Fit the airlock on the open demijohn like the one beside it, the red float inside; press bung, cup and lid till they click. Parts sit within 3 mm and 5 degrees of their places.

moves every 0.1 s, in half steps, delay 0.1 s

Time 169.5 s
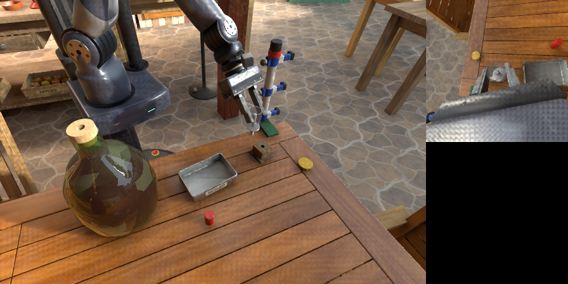C546 R522601367539578450421501439037e449488407

R412442465500536500500
R410442464499534502500
R410440464499534502500
R410442464500536500500
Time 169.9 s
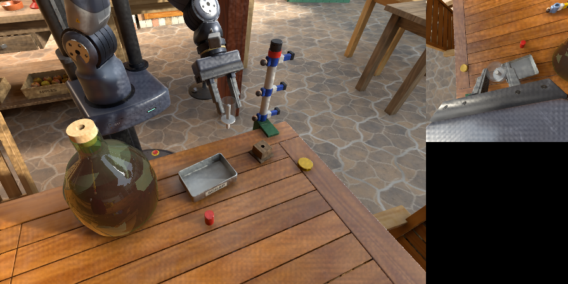C546 R503589360525578442408500461037e432482409

R409444463500536500500
R407448462499538502500
R406448463499538502500
R409452465500538500500
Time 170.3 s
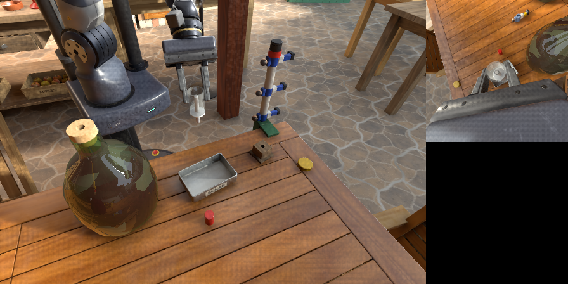C546 R483577353508578438401500487037e416480412

R408454467500538500500
R413458468499538502500
R414460469499538502500
R416460470499538502500
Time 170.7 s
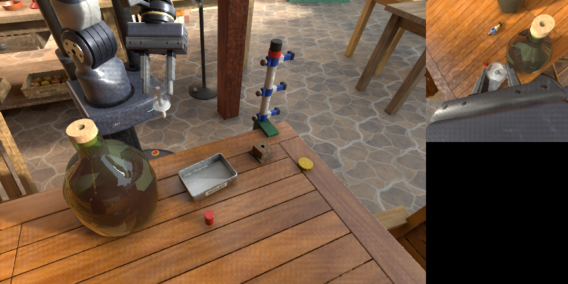C546 R464568346491578438401500515037e405480417

R421460474499536502500
R421462476497538500500
R426464477497538500500
R429466479499536502500
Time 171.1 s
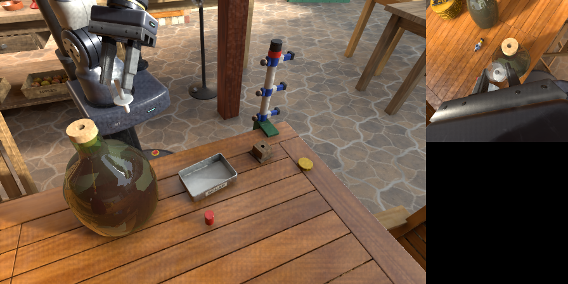C546 R448560342475578443409501541037e401480421

R437470482499532502500
R455478488499524502500
R471486492500516500500
R486494495500508500500
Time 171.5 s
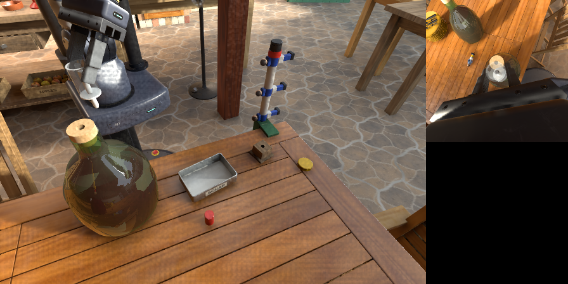C546 R438555339464578448418500557037e401481423

R494496498
R497498498
hold
R498500499500502500500
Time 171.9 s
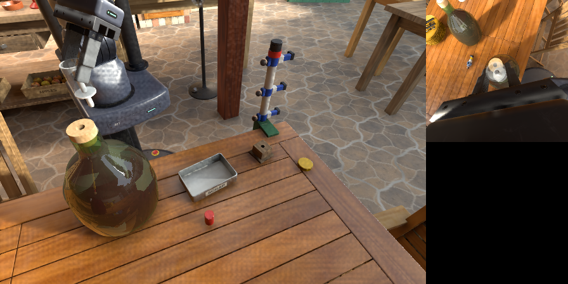C546 R437555339463578449419500558037e401481423

hold
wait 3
R501500498
hold
hold
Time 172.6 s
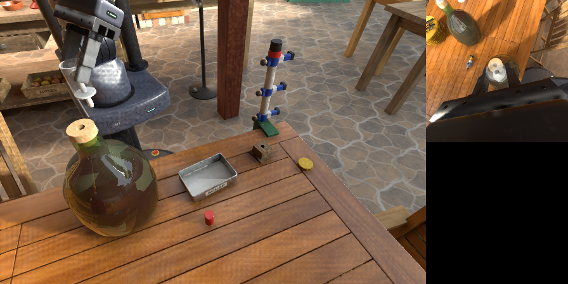C546 R437555339463578449419500559037e401481423

hold
R495502487
R490504469
R486506454
R484508450
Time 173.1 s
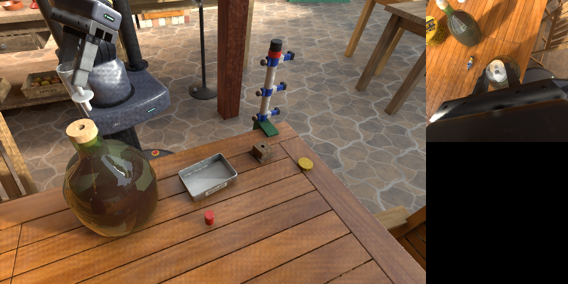C546 R436556334463578449419500559037e404480421

R488514465
R496520488
R498522499
R500524500500498500500
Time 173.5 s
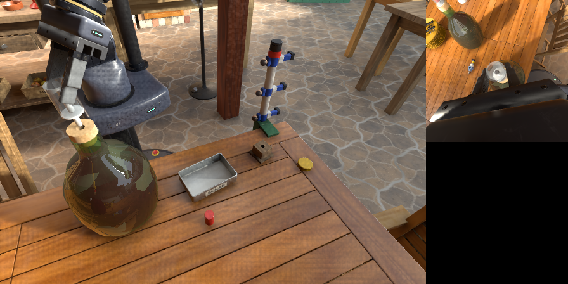C546 R434559328463578449419500559037e407480418

R500522500
R500522500
R500522500
R500522500
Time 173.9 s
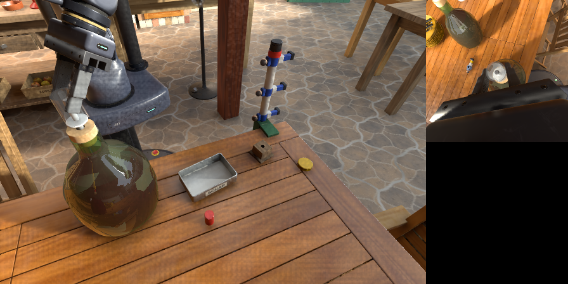C546 R434564329463578449419500558037e409480416

R500522500501500498500
R498522499502500497500
R498528496503500495500
R498536496505500496500
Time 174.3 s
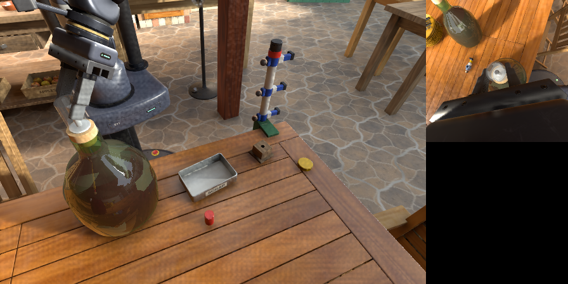C546 R433566329463578449419500558037e410479416

R499538494505500496500
hold
R500526497
R501514498501500498500
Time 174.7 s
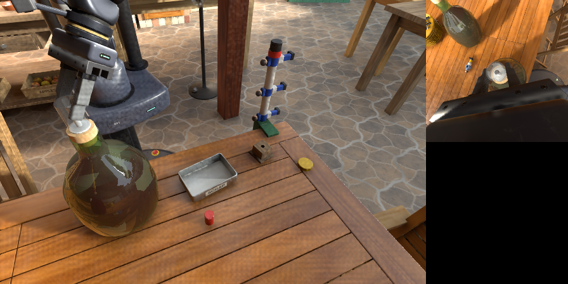C546 R433567329463578449419500558037e410480415

R500506500
R500502500501500498500
hold
R503500500
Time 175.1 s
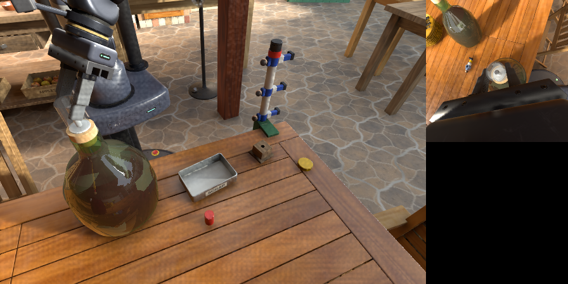C546 R434567329463578449419500558037e409480416

hold
hold
R500500500500500500500
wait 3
R500500500500500500511
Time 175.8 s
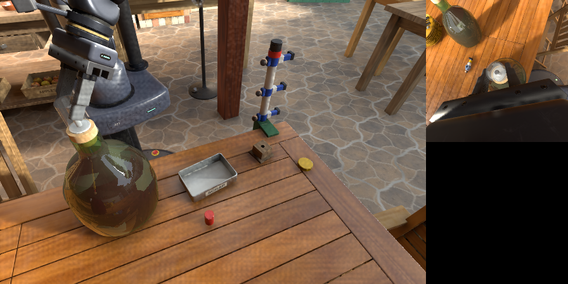C546 R434567329463578449419500558037e409480416

hold
R502498501
R500498500
R502500504
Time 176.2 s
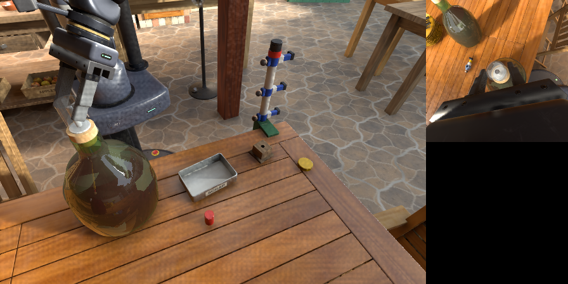C546 R434566329463578449419500558048e409480416

R510500517
R525500534498500499500
R540502555
R545506558501496498500
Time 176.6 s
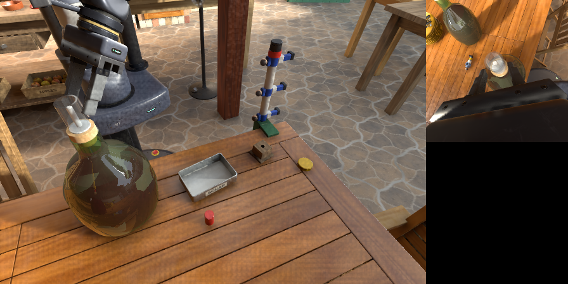C546 R439566336463577448419501558048e408480417

R540516538503486500500
R534526514502476501500
R533534494500468500500
R538540488500464500500
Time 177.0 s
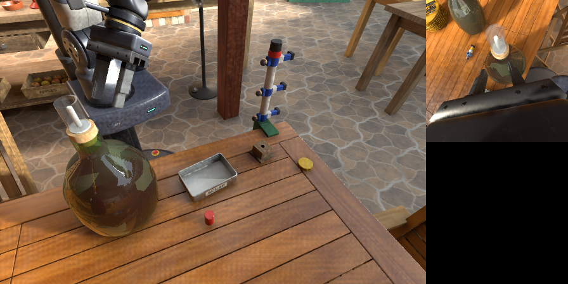C546 R447571340472577443411500545048e408480416

R547540492500464500500
R554540496501464498500
R557542496501464498500
R560548491500462500500
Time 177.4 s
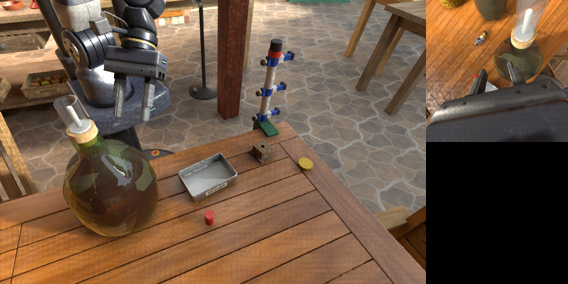C546 R459581339488578438402500519048e414480412

R564550486500464500500
R564556479500466500500
R564566469500468497500
R561574462500470497500
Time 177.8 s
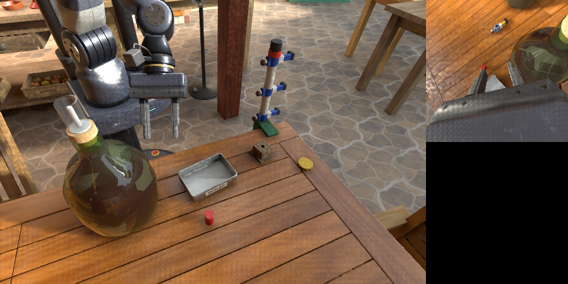C546 R473593334504578437400500493048e427482402

R558580460500476500500
R552582461500482500500
R550584460498482499500
R546584459500484497500
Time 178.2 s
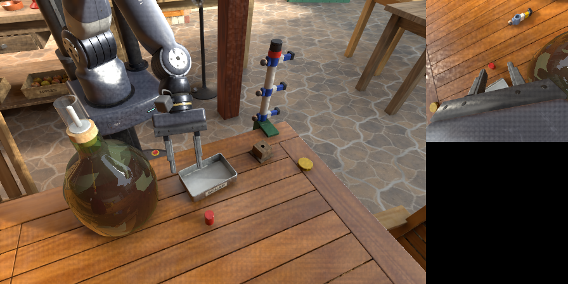C546 R485612326514578439403499477048e446491387

R542582461500488497500
R539586462498488499500
R533582464498492499500
R522574469498496499500
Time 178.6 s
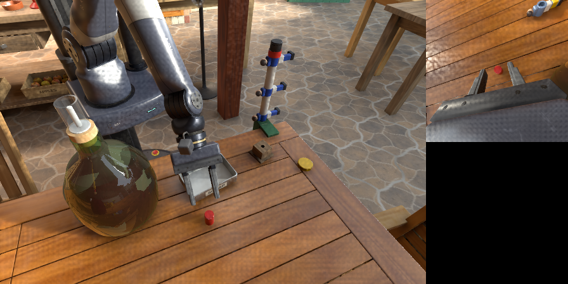C546 R493630318520578440405500469048e459506373

R512554479
R504532488
R499512494
hold
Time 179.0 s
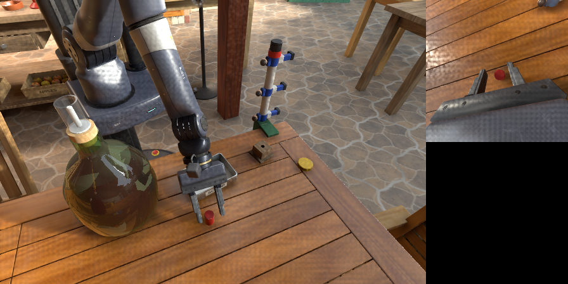C546 R495639315520577440405500468048e464513368

hold
hold
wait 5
R497500505500498500473
R494504508
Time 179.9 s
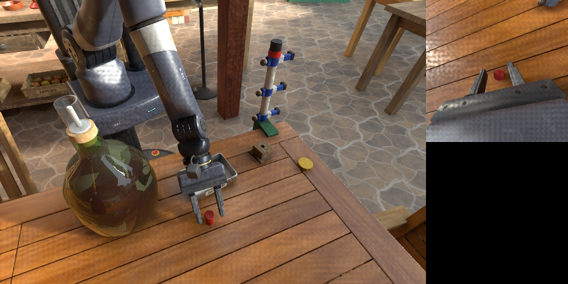C546 R495639315520577440405500468043e464513368

hold
hold
hold
hold
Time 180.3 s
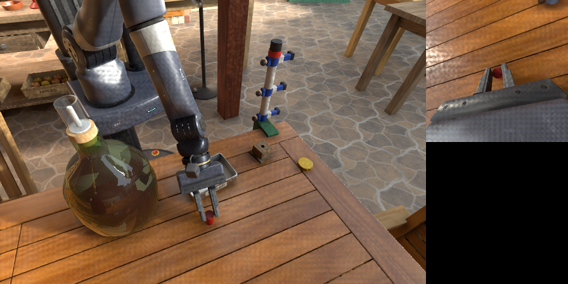C546 R495640316521577440405500467023e464514368

hold
R497494500
R497482500500502500500
R493464503
R484440508500506500500
R472422512500512500500
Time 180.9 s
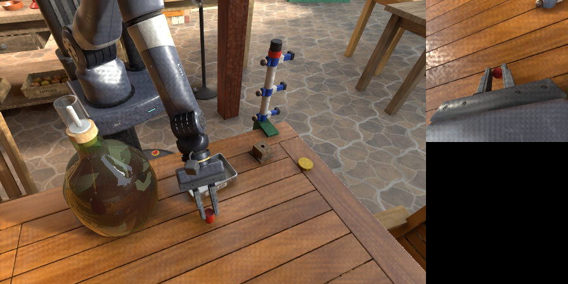C546 R494634316520577440405500469023e460507371

R460412518500516500500
R449410523500520500500
R446408525502522501500
R444410524502522501500
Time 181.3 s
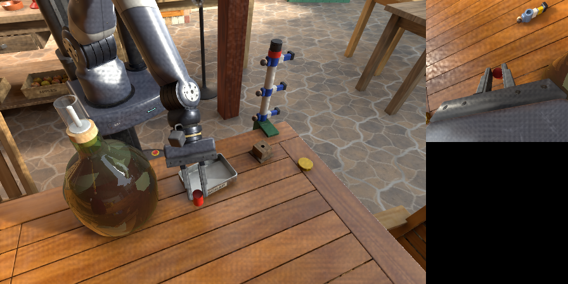C546 R485615320512577438402500481023e447493384

R445412522500524500500
R445410522500526500500
R445410522500526500500
R443412521500528500500
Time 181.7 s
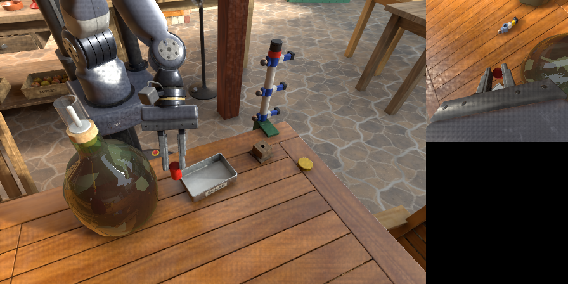C546 R474596325501577437400500499023e431483398

R441410522500530500500
R441410522502530501500
R441412522502532501500
R439410521500534500500
